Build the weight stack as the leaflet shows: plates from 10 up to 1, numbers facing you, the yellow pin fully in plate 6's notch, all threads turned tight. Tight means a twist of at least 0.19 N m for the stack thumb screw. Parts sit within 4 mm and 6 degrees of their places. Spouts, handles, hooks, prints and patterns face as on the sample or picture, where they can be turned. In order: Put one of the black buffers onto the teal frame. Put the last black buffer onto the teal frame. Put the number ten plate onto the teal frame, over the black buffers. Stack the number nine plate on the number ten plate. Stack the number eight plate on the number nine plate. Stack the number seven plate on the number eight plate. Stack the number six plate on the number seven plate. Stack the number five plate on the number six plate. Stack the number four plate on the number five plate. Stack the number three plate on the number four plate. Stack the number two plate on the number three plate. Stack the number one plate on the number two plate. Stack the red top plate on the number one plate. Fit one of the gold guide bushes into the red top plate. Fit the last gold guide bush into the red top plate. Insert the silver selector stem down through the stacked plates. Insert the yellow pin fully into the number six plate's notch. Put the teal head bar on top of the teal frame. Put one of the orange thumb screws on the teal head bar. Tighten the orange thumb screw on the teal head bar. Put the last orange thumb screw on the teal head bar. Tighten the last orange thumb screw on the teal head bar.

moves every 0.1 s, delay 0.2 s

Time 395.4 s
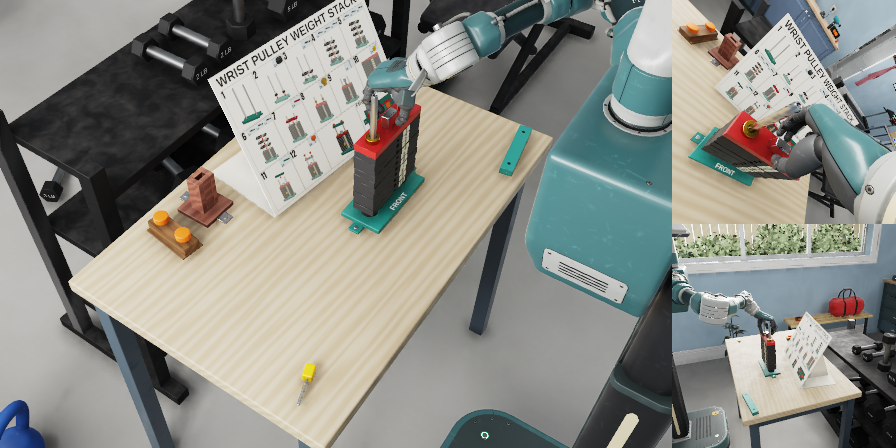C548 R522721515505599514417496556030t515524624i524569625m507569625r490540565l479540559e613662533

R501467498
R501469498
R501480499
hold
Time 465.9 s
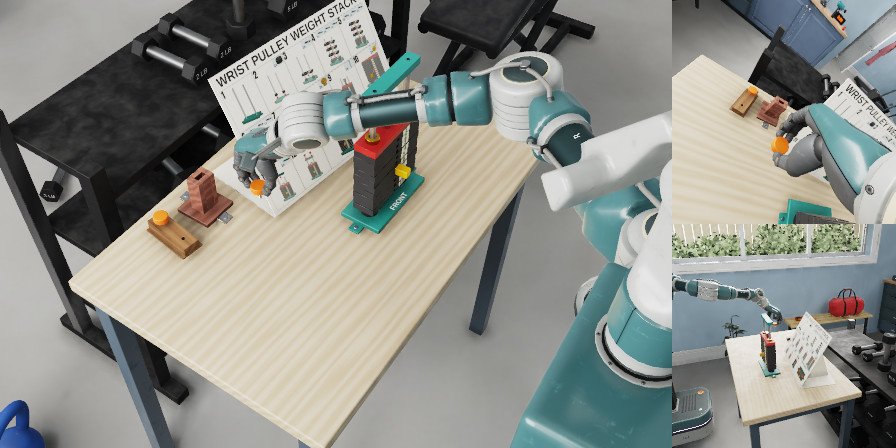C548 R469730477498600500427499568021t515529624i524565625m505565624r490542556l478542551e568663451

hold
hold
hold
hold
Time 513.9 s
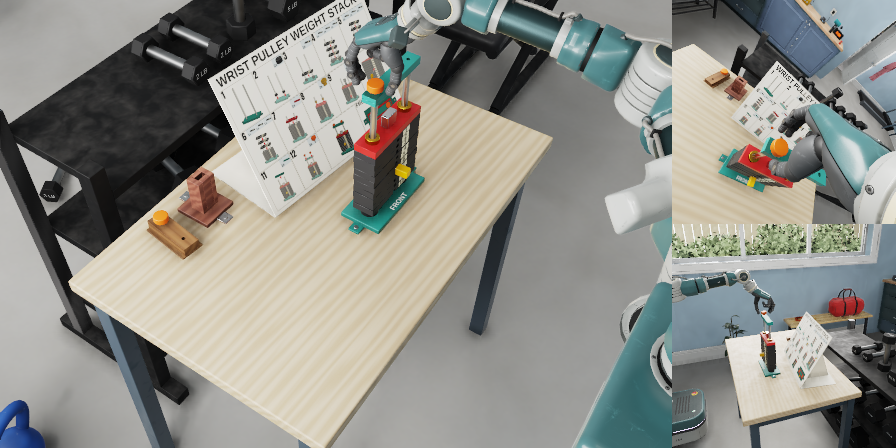C548 R513693503498600500417499557046t515516624i524577625m506577625r490540566l478539560e606655450

R496497502
R496497502
R496497502
R498498501500500500500
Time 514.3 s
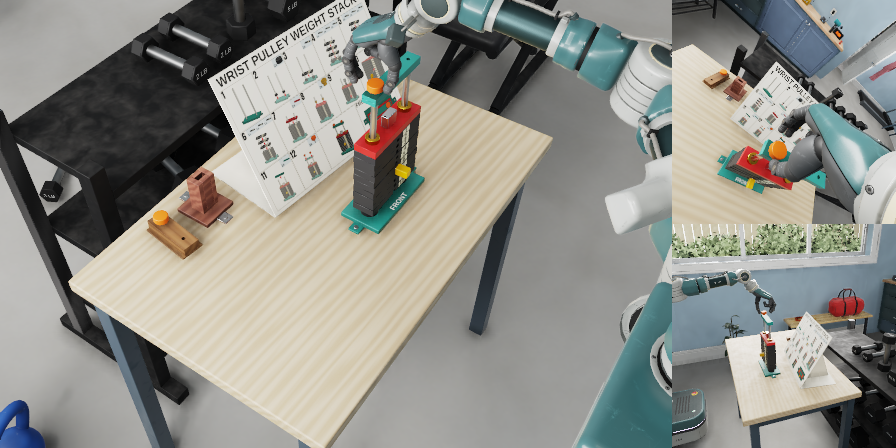C548 R512693504498600500417499556046t515516624i524577625m506577625r490540566l478539560e604655450

Rt500503500
hold
Rt499505500
Rt499506500
R497499496t499507500
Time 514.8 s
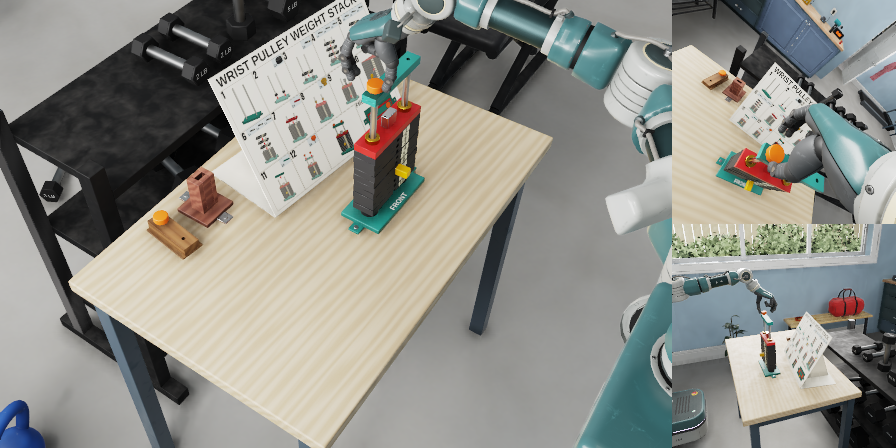C548 R511693505499600500417499557049t516513625i524577625m506577625r490540566l478539560e603655450

R495499494
R492499494t499508499
R491499495t501509499
R490499497
R490499499t501512499
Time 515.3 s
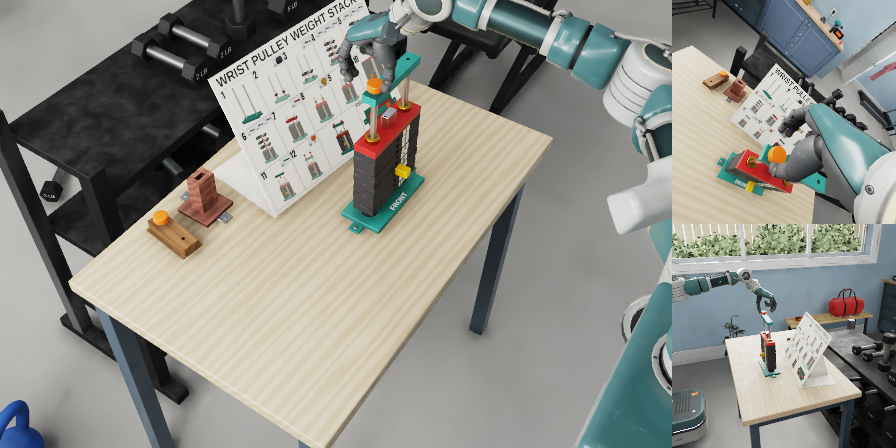C548 R510693504499600500418499557050t513512625i524577625m506577625r490540566l478539560e601655450

R491499502t500513499
R493499505e490496501
R495499506t497507499
R497499505t496503499
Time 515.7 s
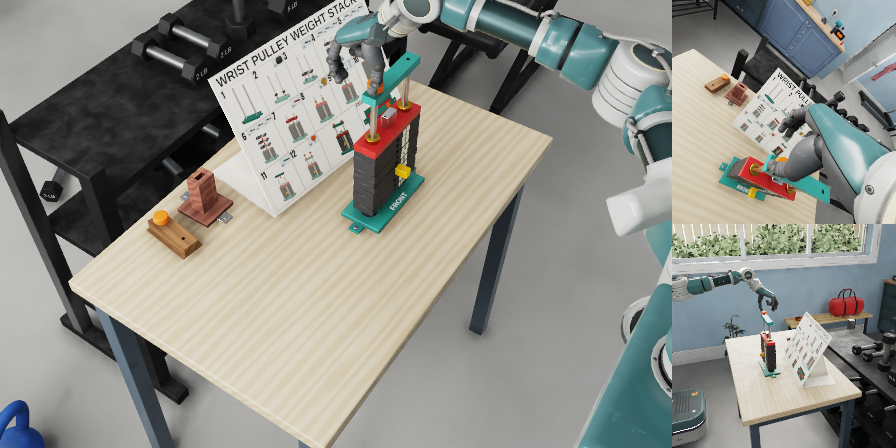C548 R505693504498600499417499556042t518520624i524577625m506577625r490540566l478539560e597654450

R499499503t495500499
Rt497497500
Rt497495501
Rt498493501
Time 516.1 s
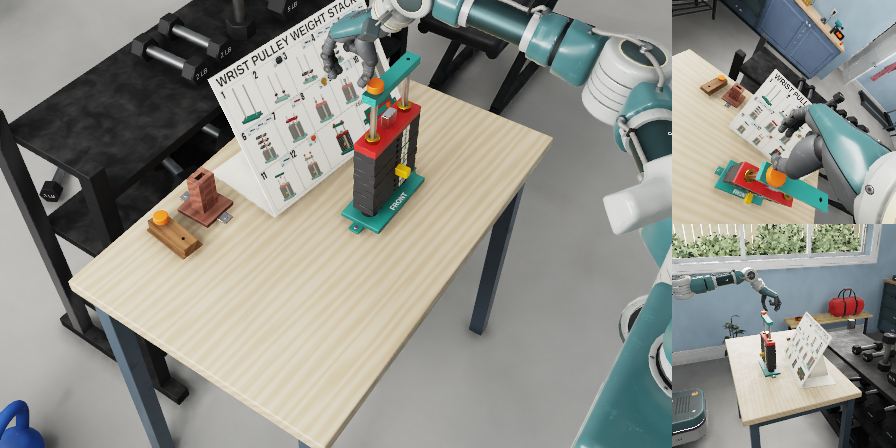C548 R504693506499600499418499557037t515525623i524577625m506577625r490540566l478539560e595654450

Rt498491501
R501499501t499490501
R501499505t499489501
R502500507t498488501
R504500507t497489500
